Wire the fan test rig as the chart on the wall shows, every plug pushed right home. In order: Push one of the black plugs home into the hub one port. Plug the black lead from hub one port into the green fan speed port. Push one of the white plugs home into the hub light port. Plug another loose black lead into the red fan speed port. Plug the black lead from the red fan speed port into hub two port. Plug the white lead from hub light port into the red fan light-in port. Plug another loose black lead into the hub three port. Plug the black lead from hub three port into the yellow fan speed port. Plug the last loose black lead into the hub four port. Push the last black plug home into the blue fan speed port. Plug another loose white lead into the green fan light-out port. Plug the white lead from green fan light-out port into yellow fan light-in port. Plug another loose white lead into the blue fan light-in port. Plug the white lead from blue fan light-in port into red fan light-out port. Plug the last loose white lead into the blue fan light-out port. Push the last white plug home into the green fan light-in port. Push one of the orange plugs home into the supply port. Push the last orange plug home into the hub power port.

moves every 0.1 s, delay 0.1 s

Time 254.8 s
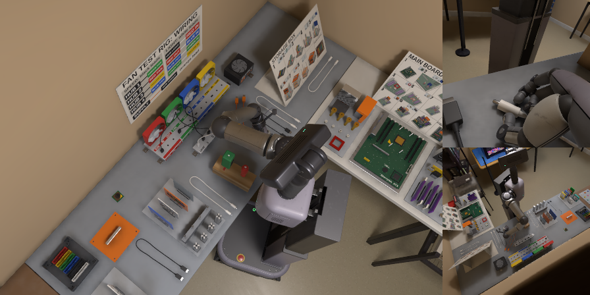C569 R581913421559581498497499400009t514525591i515555592m505537562r492534556e516832403

hold
Rt500504500i500496500
Rt500505500i500495500
Ri500495500
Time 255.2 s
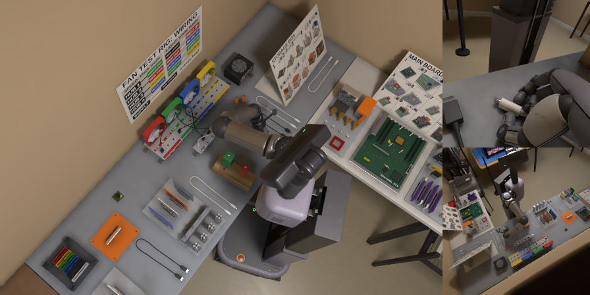C569 R581913421559581498497499400006t514526591i515553592m505537562r492534556e516833403

Ri500495500
Rt500497500i500499500
Rt502511493i503487492m500500499r500500498
Rt504524482i506476481m500500497
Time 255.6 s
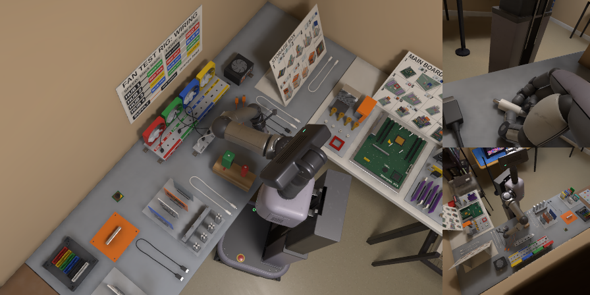C569 R581913421559581498497499400003t514528591i515550592m505537562r492534556e516833403

Rt506531473i508473472r500500497
Rt505529475i507473474m500500497
Rt505527479i507475478m500500497r500500498
Rt504523483i506476482r500500498
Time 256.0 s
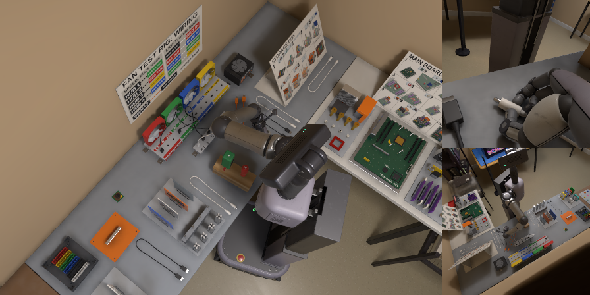C569 R581913421559581498497499400000t515530590i515549592m505537559r492534553e516833403

Rt503519487i505479485m500500497r500500498
R500500499t502515490i504483488r500500498
Rm500500498r500500498
R500501499i504483489m500500498r500500498
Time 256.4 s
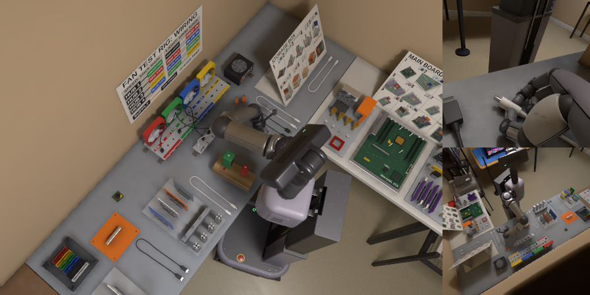C569 R581913421558581498497499400000t515530590i515548592m505537556r492534550e516833403

hold
Rt502517489i504482488m500501498r500501498
R500501500t502520486i505480484
Rt503523483i506477481
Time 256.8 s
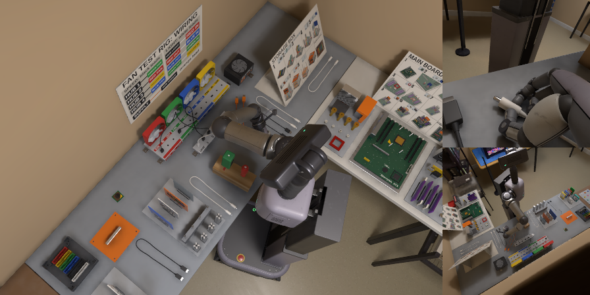C569 R581913421558581498497499400000t515530590i515548592m505537553r492534548e516833403

Rt504526480i507475478r500501499
Rt504528476i507473474
Rt505530473i508472471r500501499
R500501499i508472470
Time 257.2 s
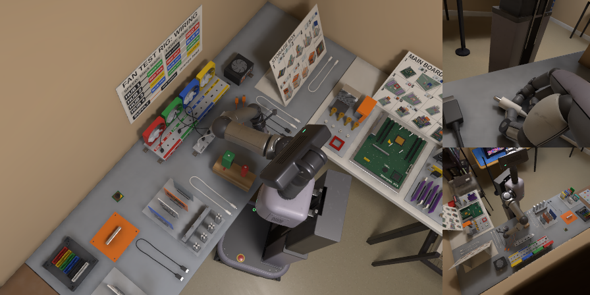C569 R581913421558581498497499400000t515531590i515549592m505538553r492535547e516833404

Rt505529473
hold
R498495498500500501500
R496483497500500504500
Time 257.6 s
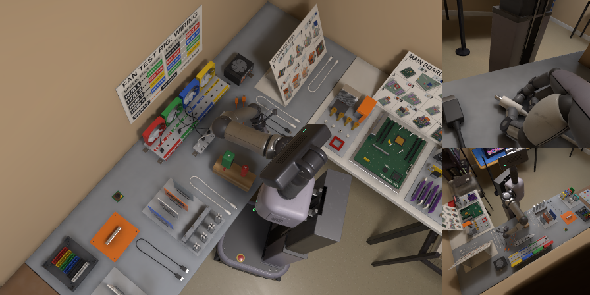C569 R581913421558581498497499400000t516532590i515550592m505538553r492536546e516833404

R492467498500500508500
R488450498500500512500t504524478i508471474m500500499r500501500
R485437497500500516500t503521482i507473478m500501498r500501499
R483428497500501518500t503518486i506476482
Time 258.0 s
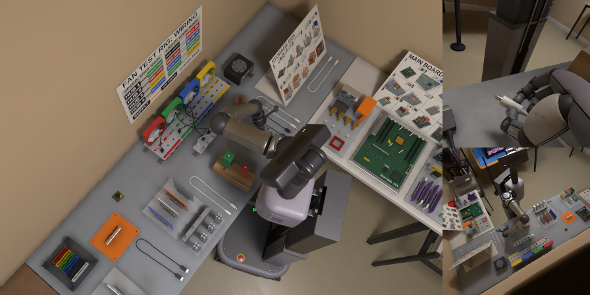C569 R578902421550586498497500400000t515532590i515550592m505538552r492536546e514824403

R480425496500501520500t502517487i505477483
R475425495499501521500t503521484i506475480
R464435494499501522500t504524480i507474477m500500501r500500501
R450450492499501523500t504527477i507473474
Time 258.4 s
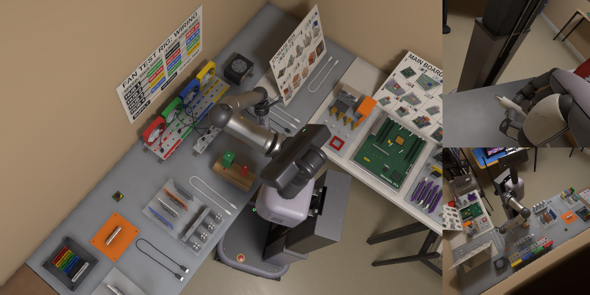C569 R569878421529596499496500400000t515531590i515549592m505539551r492537546e512801400

R437468492500501523500t505529473i508472470
R428483491500501522500m500499501
R424493491500501521500
R423498490499501521500t505527474
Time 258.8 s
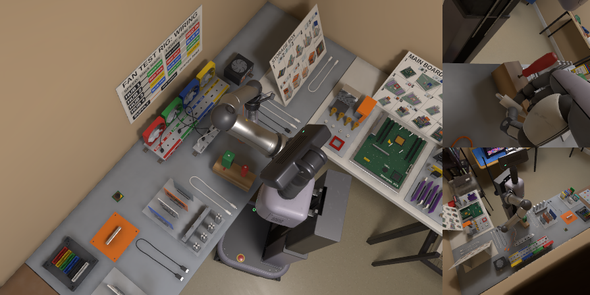C569 R548868419503600500495500400000t515532589i515550591m505538552r492537547e514784391

R422499490500501522500
R422500490500501522500t504526476
R422500490500501522500
R421500490500501522500
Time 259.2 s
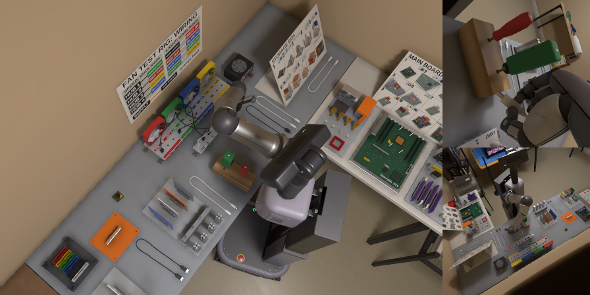C569 R525868418482598500495499400000t516533589i515550591m505538553r492537547e515780385

R421500490500501522500e498502495
R421501490500501522500
R422501490500501522500
R422501490500501522500
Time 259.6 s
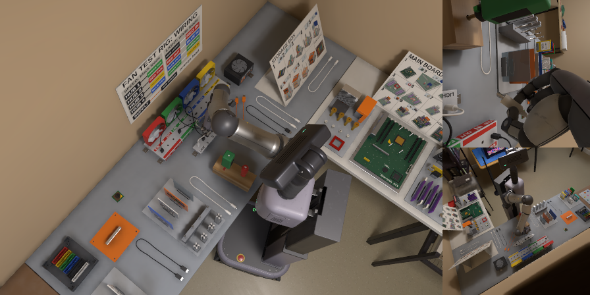C569 R494868416456590502494499400000t515533589i515550591m505538553r492537547e515779383

R423507490501502523500
R425516490501502524500
R435533491501502524500
R449551493500501523500
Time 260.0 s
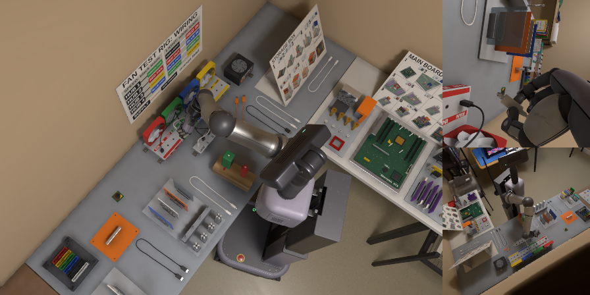C569 R468870414435576504493499400000t515533589i515550591m505538553r492537547e513783384

R465562495500502520500
R477563497501502517500
R486554498501502514500
R492541498501501510500
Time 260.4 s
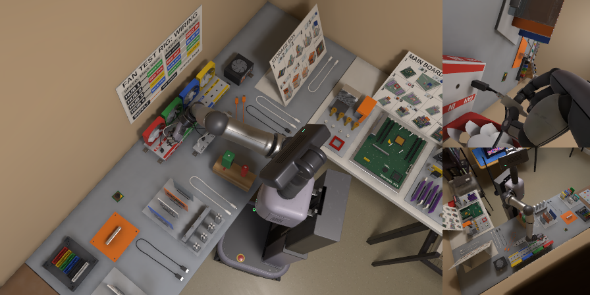C569 R455889413420560505493498400000t515533589i515550591m505538553r492537547e509800392

R496527498501501507500
R498514499t505525478i508471472
Rt504522482i507472477m500501499r500500499
Rt503519486i506475481m500501498r500501498
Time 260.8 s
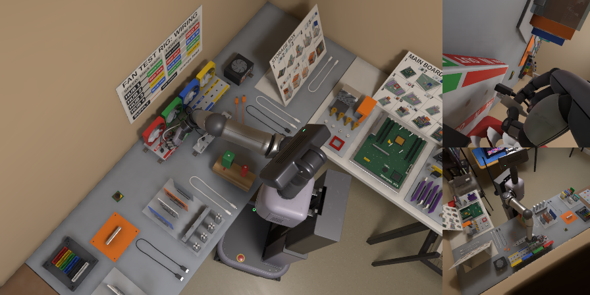C569 R453897413415553506492499400000t515533589i515550591m505538553r492537547e509811396

R501500499500500500500t502515490i505478485
Rt502512493i504481489r500500499
Rt502513492m500500501r500500501
hold
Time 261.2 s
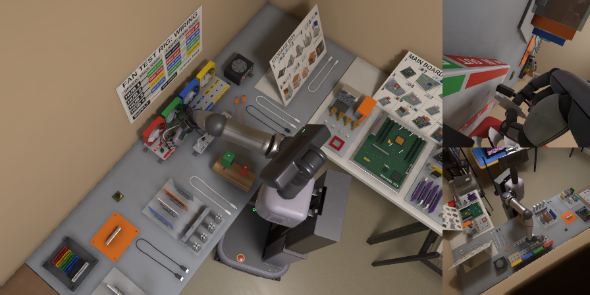C569 R453898413415553506492499400001t515530590i515548592m505539551r492537545e509812396

Rt502516490i504484488
hold
hold
R500502499500500508500
R500505499500500514500
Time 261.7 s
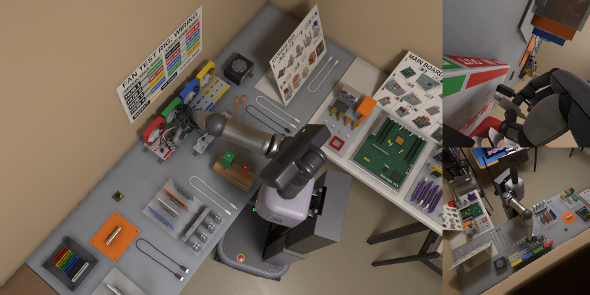C569 R453898413415553506492499400001t515530590i515548592m505539552r492537546e509812396

R501506500500500514500
R501505500
R500504499
hold
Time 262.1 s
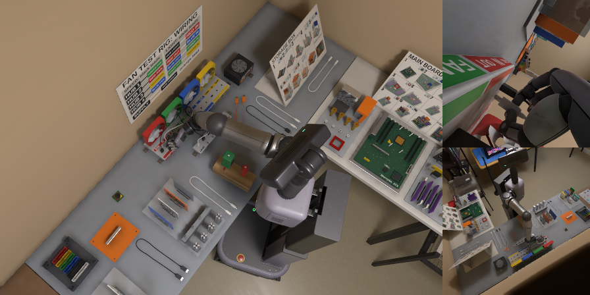C569 R453899413409541506492498400001t515530590i515548592m505539552r492537546e511816399

R499501498
R500501498
hold
R500502499
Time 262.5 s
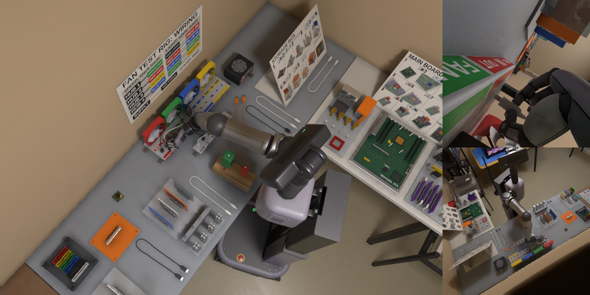C569 R453900413409541506492498400001t515530590i515548592m505539552r492537546e511817399

R501503499t502519488i504481486m500499501r500499501
R501503499t503522484i505479482
R501502500t503525482i506477479
Rt505527478i507475475
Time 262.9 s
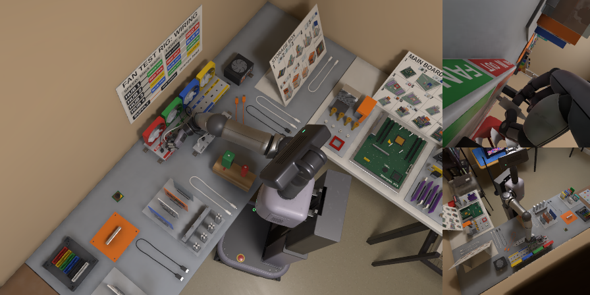C569 R452901412409541506492498400000t515530590i515548592m505538553r492536547e511818399

Rt505529475i507473472
Rt506530473i508472470
hold
Rt506528474
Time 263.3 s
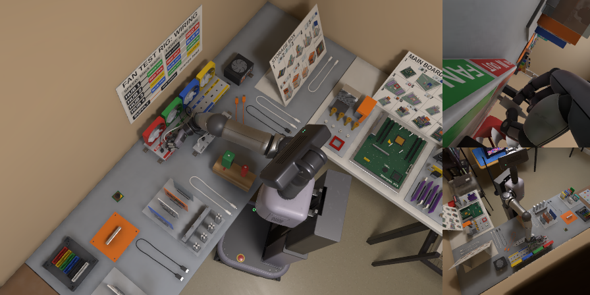C569 R453901413409541506492498400000t514532590i515549592m505538553r492536547e511818399

hold
R501501499
R503501499
R503502499499500500500
R503502499
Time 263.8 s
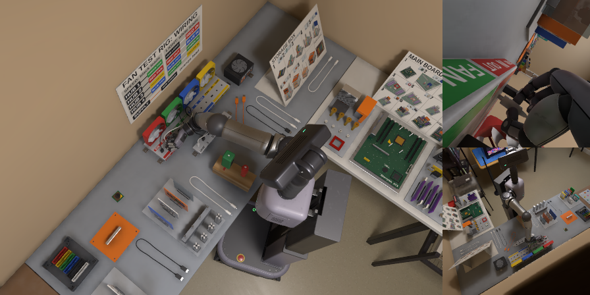C569 R453901413409541506492498400000t514532590i515550592m505538553r492536547e511818399

R502503499
R502505500499500500500
R501506500498500500500
R501507501
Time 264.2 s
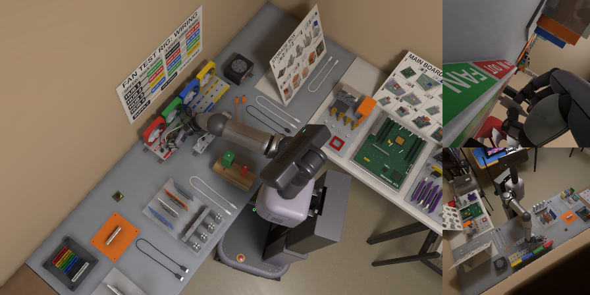C569 R453901413409540506492497400000t514533590i515550592m505538553r492536547e511819399

R501508501498500499500
R501508501t507526476i509470469
R501507500
hold
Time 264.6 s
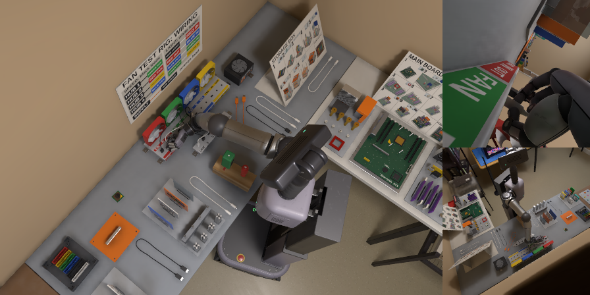C569 R453902413409540505492494400000t514533589i515551591m505538553r492536547e512821400

hold
hold
R501503500t503515490i504480488
R501500499t500500501i500499500
Rt500499500i500501500
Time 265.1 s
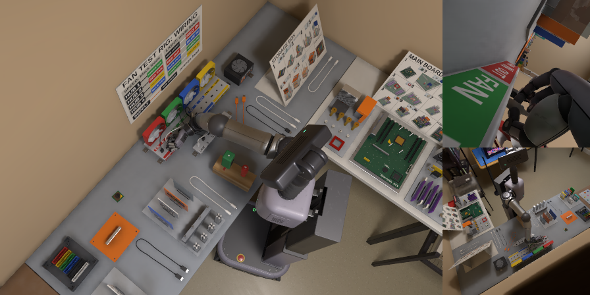C569 R453903413409540505492494400000t513533589i515551591m505538553r492536547e512821400

R500499500500500499500t501498500i500503500
R499496499501500493500t501497499i500503500
R499492498501500486500t500496500i499503500
R499490497501500480500t500497500
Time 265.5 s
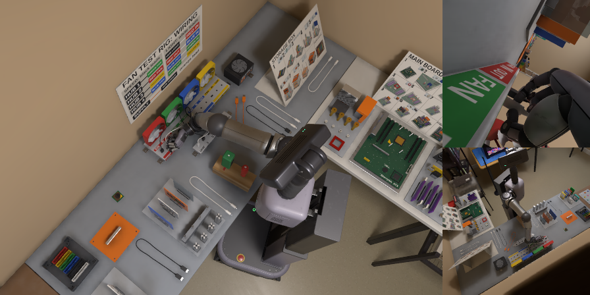C569 R453902413411545505492495400003t514530589i515554592m505538553r492536547e511820400

R500491496501499477500t500496500i500501500m500500501r500499501
R500492497501499477500t500497501i500498500m500499505r500499504
R499492498502499477500m500500505r500499504
R499492499502500477500t501498501m500500505r500499505
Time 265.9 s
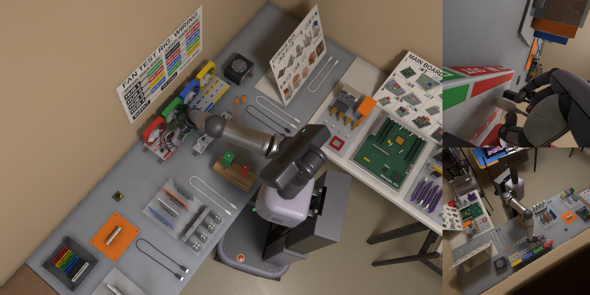C569 R453901412425566504492497400007t514526590i514555592m505537556r492535550e509813395

R499493498502500478500m500500505r500499504
R499495499501500484500r500499504
hold
Rm500500502
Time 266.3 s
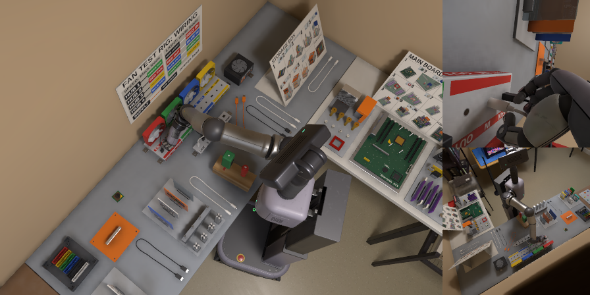C569 R453899412442581505491500400008t514525590i515554592m505537561r492534555e508810391

R501499499t500504500i501496500
Rt500505500i501495500
Ri501495500
Ri500496500
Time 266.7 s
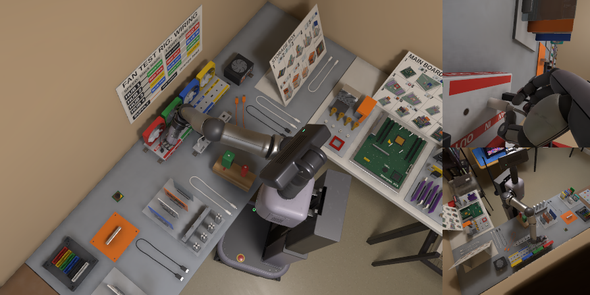C569 R453899412443582505491500400003t515528590i515550592m505537562r492534555e508810390

hold
Rt500502500
Rt500499500
Rt500501499i500496498m500500499r500500499
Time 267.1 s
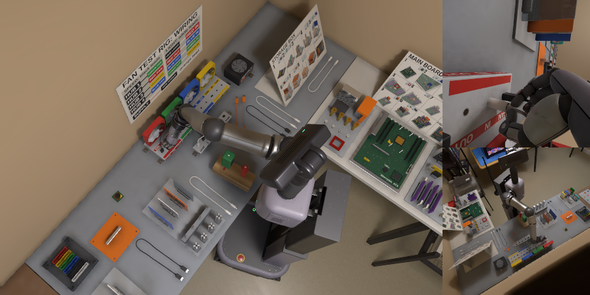C569 R453899412443582504491499400000t515530590i515547592m505536562r492534555e508810390

Rt500502500i500499500m500500501r500500501
R500502499499500500500t500502499i500498499m499500500r500500499
R501505499t501505498i501495498m500500498r500500498
R501507499498500500500t501505498
R501509500497500500500t501505498i501494498m500500497r500500497
R501512501t501506497i501494497m500500497
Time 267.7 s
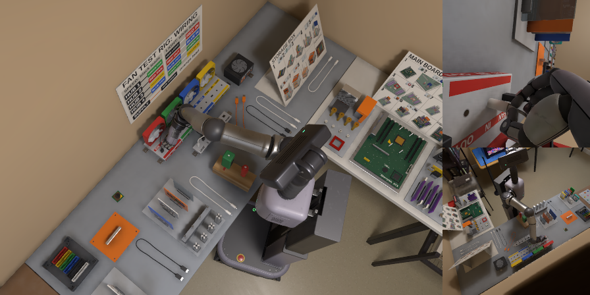C569 R453899412442582503492498400000t515531590i516546591m505537560r492534554e508811391

R501514501497500499500t501507497i501493497r500500498
Rm500500497r500500498
Rm500500498
R501509500503500499500t501504499i501496499m500499500r500501500
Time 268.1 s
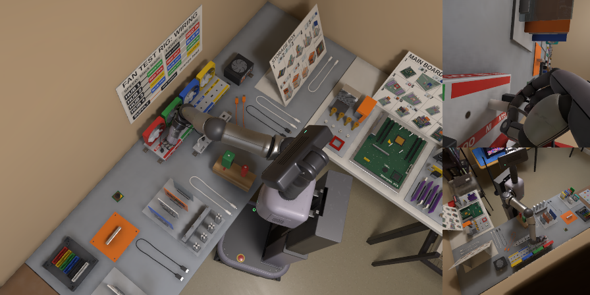C569 R453900412442581501492495400000t514531589i516546590m505537558r492534551e508813393

R500505499505500499500t501499501i500502501m500500502r500500503
R500501499505500499500t500496502i499506502r500500505
R500498499t500495502i499506502m500500502
R500497499t500494502i499507502m500500503
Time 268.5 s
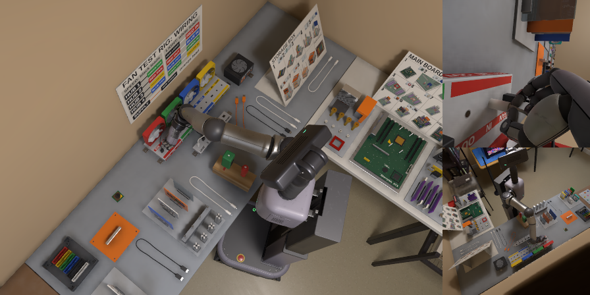C569 R453900412442582504492498400000t514531589i516547590m505536558r492534553e508811391

Rm500500504
R500497499t500499500i500501500m500501506
Rm500501505
Ri500499500m500501504
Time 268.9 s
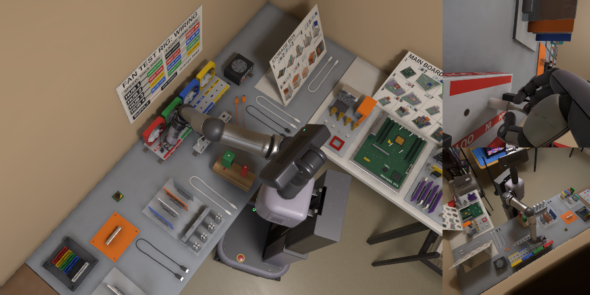C569 R453899412443582504492499400007t514526591i515553592m505536562r492534555e508810390

hold
hold
hold
Rm499500500
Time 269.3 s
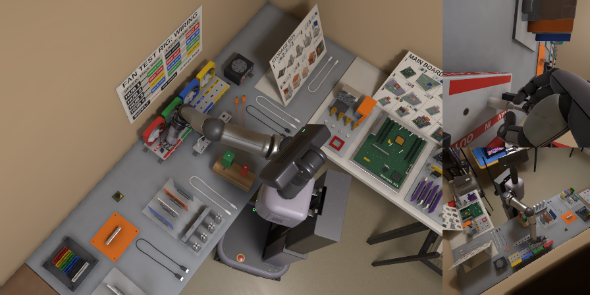C569 R453899412443582504492499400006t514526590i515553592m505537565r492534555e508810390

R502498499
R507490499500501499500
R515480499500501498500t500498500i499502500m500500499
R527470501500504492500
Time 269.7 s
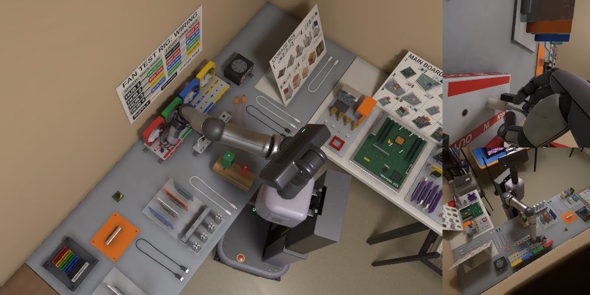C569 R454898412443582504491499400006t514526590i515553592m505537564r492534555e508809390

R538464503499507485500t500496500i499504500m500500498
R549466508498510477500m500500499
R558472511497512473500t500497500
R565482515496512475500i500501500
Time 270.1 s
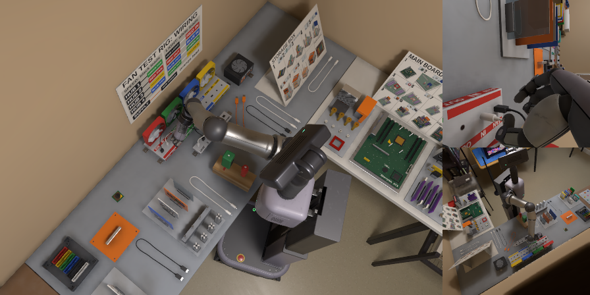C569 R468887413459591507483500401011t514523590i514556592m505537563r492534555e508797386

R570490517496510478500
R573495518496509481500
R575498518496508483500
R576499518496507484500
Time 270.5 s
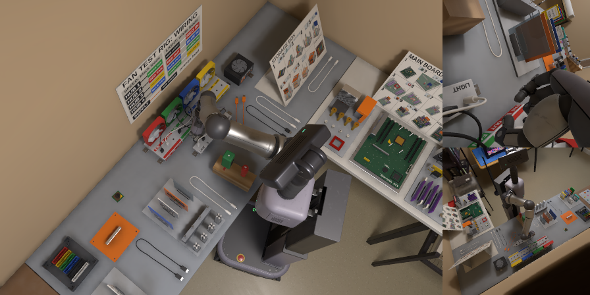C569 R492884418483598505471500404013t514522590i514557592m505537563r492534555e510791385

R575499517495507485500
R575499518495507485500
R575499518495507485500
R575500518495507486500
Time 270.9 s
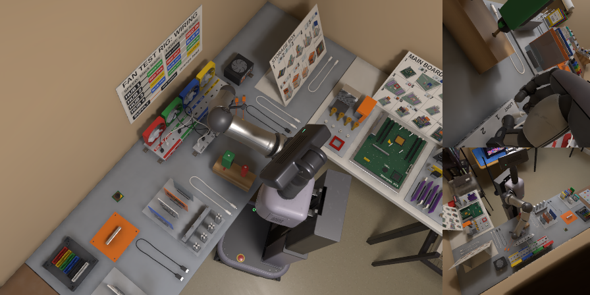C569 R517884424500600500463500407013t514522590i514557592m505537563r492534555e512791392

R574500518495507486500
R574500518494507486500
R574500518494506485500
R575500518494506486500
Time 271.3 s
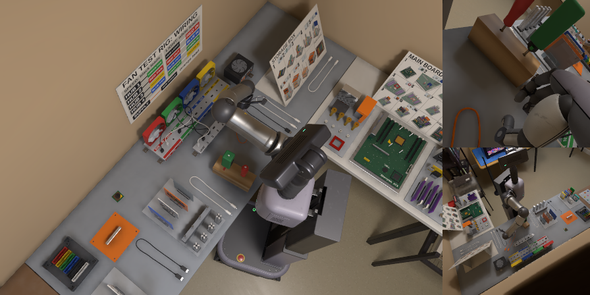C569 R543884429515599492456499410013t514522590i514557592m505537563r492534555e515795403

R574501518494507486500
R573508516493508485500
R570517514492508484500
R561527510491508484500
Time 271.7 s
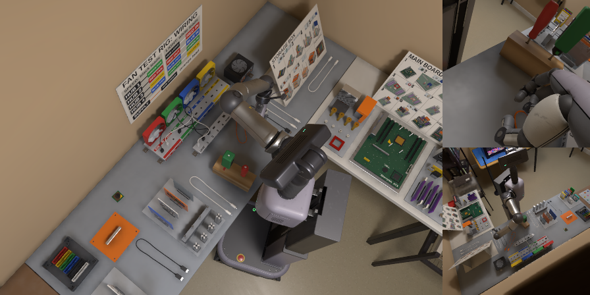C569 R568886433530594482448500414013t514522590i514557592m505537563r492534555e522804416

R550534506492507485500
R536534503493506488500
R525529501495505490500
R514519499497503494500
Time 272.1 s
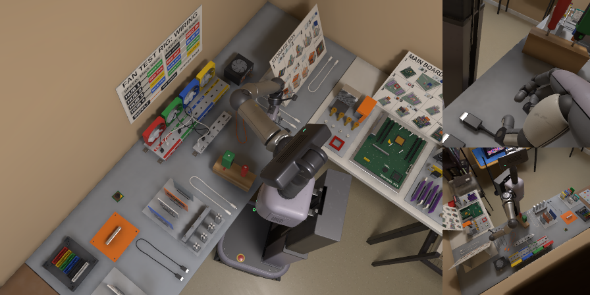C569 R585896435542585469441499419013t514522590i514557592m505537563r492534555e533819426

hold
hold
hold
hold
R501505499
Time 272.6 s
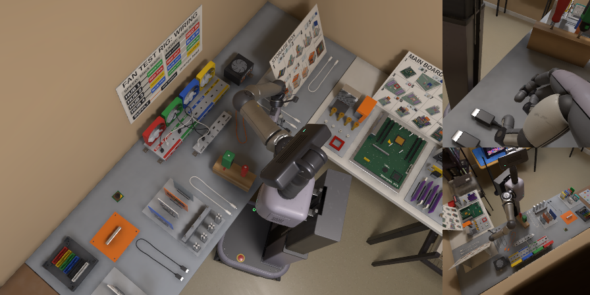C569 R588900435544583467440500420013t514522590i514557592m505537563r492534555e536824428

R502511498
R503519496
R503524495
R505527494
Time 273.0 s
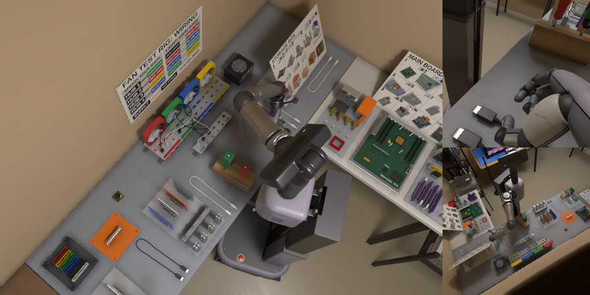C569 R588903434544583467440500420013t514522590i514557592m505537563r492534555e537826428

R507527493500500500500
R510520492
R512512490
R512506491
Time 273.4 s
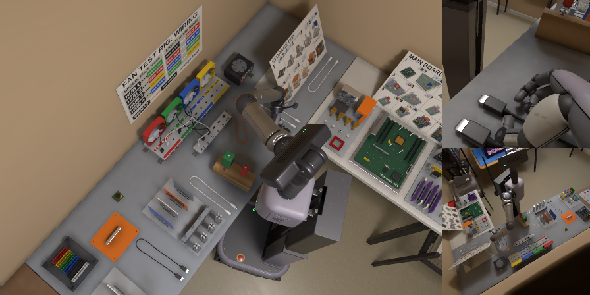C569 R590912432545583466440500420013t514522590i514557592m505537563r492534555e540832429

R510503493
R507501496
hold
hold
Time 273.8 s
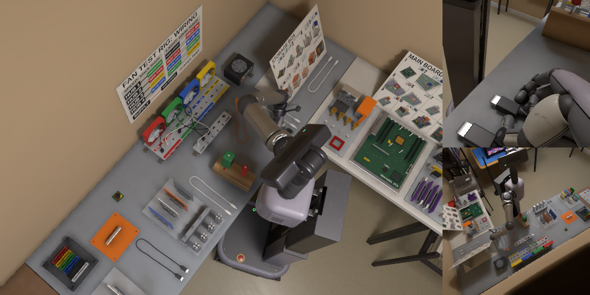C569 R594913430545583466440500420013t514522590i514557592m505537563r492534555e541833429

hold
R501498499500502499500
R501496499499503499500
R502497499
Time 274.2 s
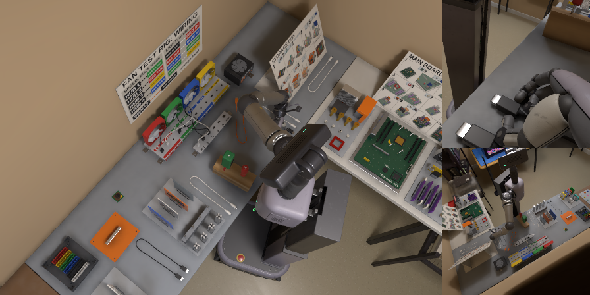C569 R594913430545583466440500420013t514522590i514557592m505537563r492534555e542833429

hold
R501501498
hold
R500501499
